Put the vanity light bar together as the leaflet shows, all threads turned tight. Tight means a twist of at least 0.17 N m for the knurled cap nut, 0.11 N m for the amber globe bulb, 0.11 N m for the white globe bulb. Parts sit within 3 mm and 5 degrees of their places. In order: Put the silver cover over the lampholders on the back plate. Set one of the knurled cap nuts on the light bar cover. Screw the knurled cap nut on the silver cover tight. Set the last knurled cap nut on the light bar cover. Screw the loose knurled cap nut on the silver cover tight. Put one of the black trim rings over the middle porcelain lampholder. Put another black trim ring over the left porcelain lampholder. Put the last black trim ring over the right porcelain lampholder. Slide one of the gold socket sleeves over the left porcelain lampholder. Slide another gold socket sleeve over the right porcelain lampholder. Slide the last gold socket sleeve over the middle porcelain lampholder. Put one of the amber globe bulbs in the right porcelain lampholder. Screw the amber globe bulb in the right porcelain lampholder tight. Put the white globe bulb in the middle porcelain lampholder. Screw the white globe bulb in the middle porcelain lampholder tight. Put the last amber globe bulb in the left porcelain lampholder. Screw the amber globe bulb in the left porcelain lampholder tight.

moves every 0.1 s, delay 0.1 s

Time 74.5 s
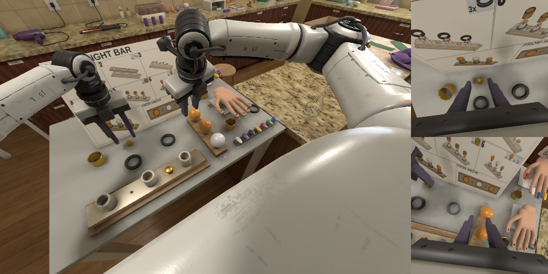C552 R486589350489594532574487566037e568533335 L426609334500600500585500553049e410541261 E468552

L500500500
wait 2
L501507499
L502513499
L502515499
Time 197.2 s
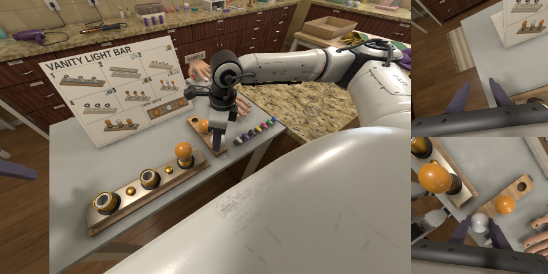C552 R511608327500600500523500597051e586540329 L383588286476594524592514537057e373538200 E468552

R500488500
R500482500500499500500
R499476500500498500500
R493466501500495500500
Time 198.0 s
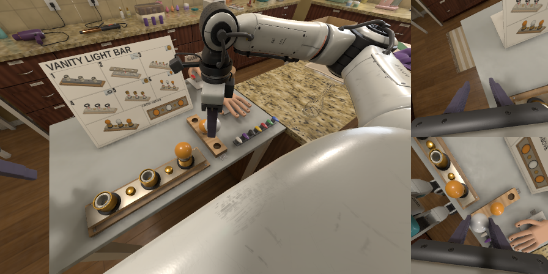C552 R505589328500600500513500599051e577533332 L383588286476594524592514537057e373538200 E468552

R446495501500489500500
R447499493500489501500
R450500484501489501500
R457501471501488501500e455493496
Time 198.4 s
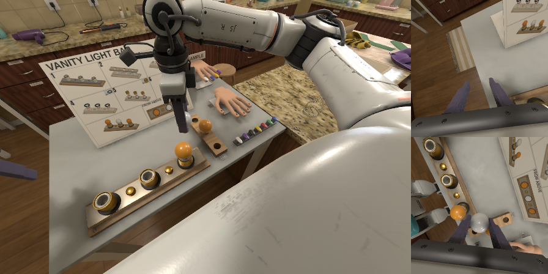C552 R481584328501600499494501600051e553531336 L383588286476594524592514537057e373538200 E468552

R465501460500488501500e461494494
R474500453500489501500
R480502450500489501500
R484504454499490501500
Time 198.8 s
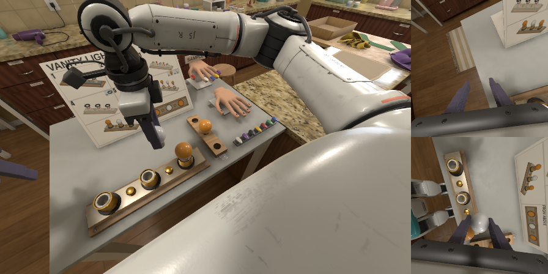C552 R465584312501600501477500597051e535529334 L383589286476594524592514537057e373539200 E468552

R488506461499492500500
R492508474499494500500
R496509485499496500500
R498506494
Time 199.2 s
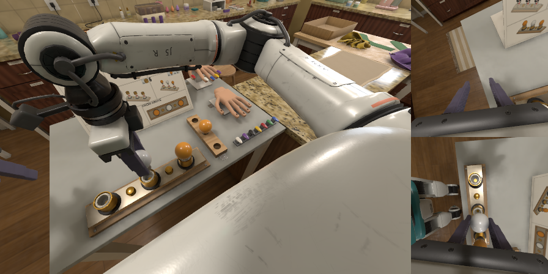C552 R459587295500600500464500593051e524530330 L383589286476594524592514537057e373539200 E468552

hold
hold
hold
hold
R500505500
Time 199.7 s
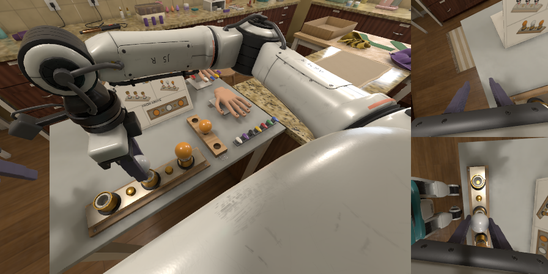C552 R458588293500600500463500593051e523531330 L383589286476594524592514537057e373539200 E468552

R500510500501499501500
R500511501
R500509501500500500500
R500508500
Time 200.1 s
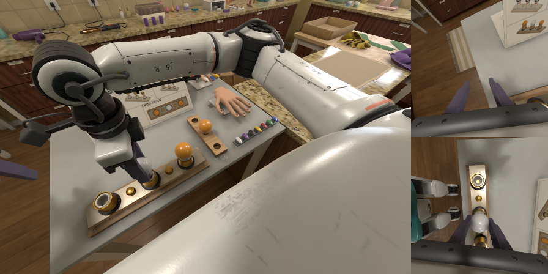C552 R458592294500600500462499593051e523533330 L383589286476594524592514537057e373539200 E468552

R500507500
R500504500
hold
hold
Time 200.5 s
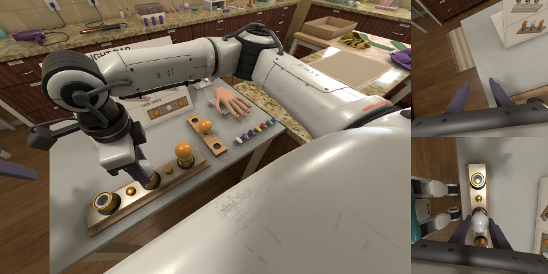C552 R458595294500600500462499593051e524534330 L383589286476594524592514537057e373539200 E468552

R500501500500508500500
R500501500500518500500
R500501500500534500500
R500501500500548500500
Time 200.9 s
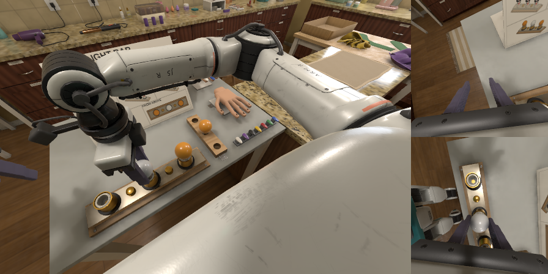C552 R458595294500600500481500598051e524534330 L383589286476594524592514537057e373539200 E468552

R500501500500553500500
R500501500500554500500
R500501500500555500500
R500501500500555501500
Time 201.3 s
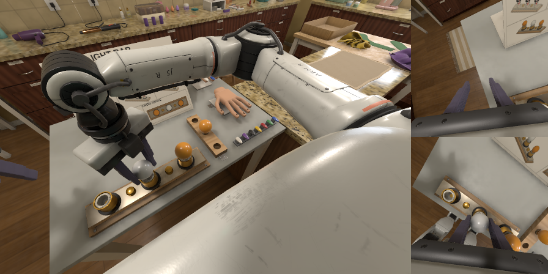C552 R458595294500600500558500581051e523534330 L383589286476594524592514537057e373539200 E468552

R500501500500555501500
R500501500500555500500
R500501500499555501500
R500501500500555501500
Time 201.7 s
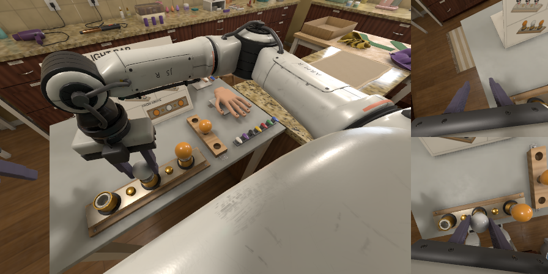C552 R458595294500600501599500511051e523533330 L383589286476594524592514537057e373539200 E468552

R500501500500555501500
R500501500500551501512
R500501500500535501500
hold
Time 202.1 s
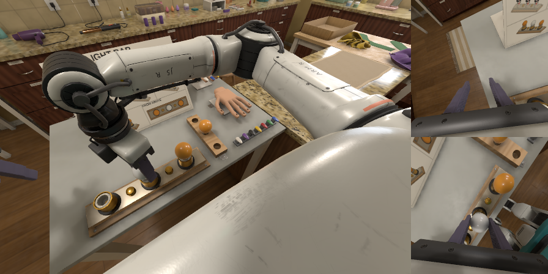C552 R458595294500600500579500439051e524533330 L383589286476594524592514537057e373539200 E468552

R500501500500483500500
R500500500500458500500
R500499500500448501500
R500500500500446501500
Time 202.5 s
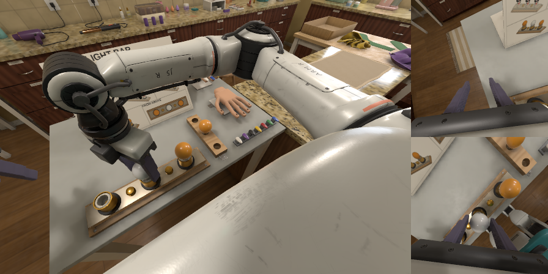C552 R458595293500600500595500469063e523533330 L383589286476594524592514537057e373539200 E468552

R500500500500446500500
R500500500501446500500
R500500500500446500500
R500500500500446500500
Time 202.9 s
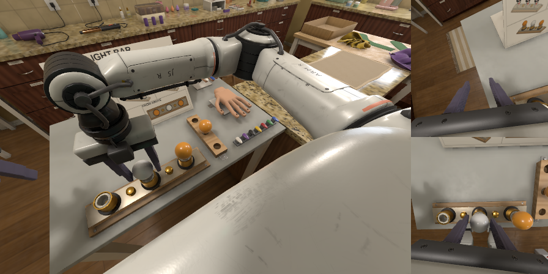C552 R458595293500600500592500539063e524534330 L383589286476594524592514537057e373539200 E468552

R500500501500446500500
R500500500500446500500
R500500500500447500500
R500500500501447500500
